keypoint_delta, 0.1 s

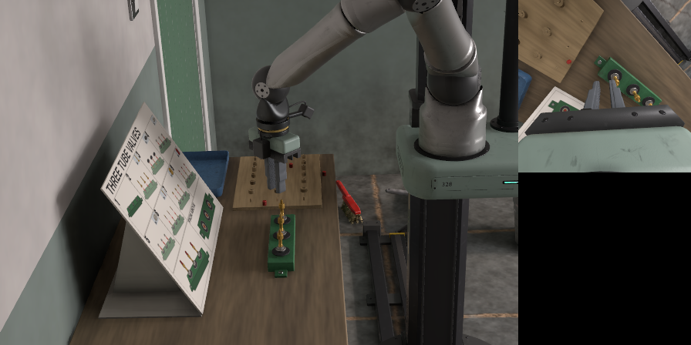R -10 794 1639, 0 100 0, 65 0 -76, 16. Base. Camera 893, -2 42 91, 100 6 0

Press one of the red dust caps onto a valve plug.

R493511521491499488510499513 B500500500
